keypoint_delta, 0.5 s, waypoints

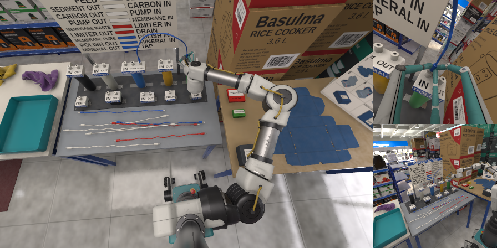R 7 724 717, -12 35 93, 99 2 12, 6, tips 0 -13 198, 5 6 197, -6 5 197. Base. Camera 1736, 0 93 36, 100 0 0

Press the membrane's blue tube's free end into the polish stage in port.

R500525499458499495542501505t500540480i473468479m526471481 B500500500
